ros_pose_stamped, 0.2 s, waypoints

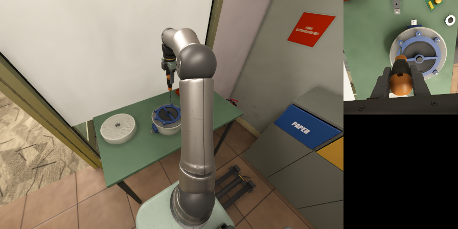R 579 -216 317, 0 0 -100, -100 0 0, 31. Base. Camera 1 110 723, 59 -34 -73, -50 -86 0
pose: {position: {x: 0.5787, y: -0.2163, z: 0.3166}, orientation: {x: 0.708, y: -0.706, z: 0.001, w: 0.001}}
gripper: {position: 0.0309}
base: {forward: 0.0000, left: 0.0000, turn_left: 0.000}

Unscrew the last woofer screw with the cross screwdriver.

pose: {position: {x: 0.5798, y: -0.2233, z: 0.3135}, orientation: {x: 0.520, y: -0.854, z: 0.000, w: 0.001}}
gripper: {position: 0.0212}
